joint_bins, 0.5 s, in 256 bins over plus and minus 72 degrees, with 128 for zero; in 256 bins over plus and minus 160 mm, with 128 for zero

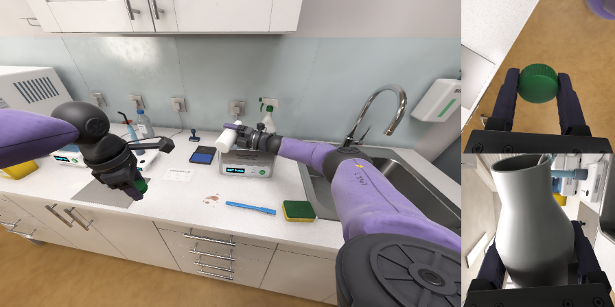R joints 68 64 -84 59 26 40 -42, 513 -332 218, 88 48 1, 9 -14 -99, 53. L joints 116 9 -116 73 118 -69 127, 420 -15 220, 10 -12 -99, -94 31 -13, 34. Torso joints 472. Camera 102 -54 499, 65 -46 -60, -58 -82 0

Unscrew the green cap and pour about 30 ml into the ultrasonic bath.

128 128 128 127 128 128 128 178 128 128 128 128 128 128 128 100 128
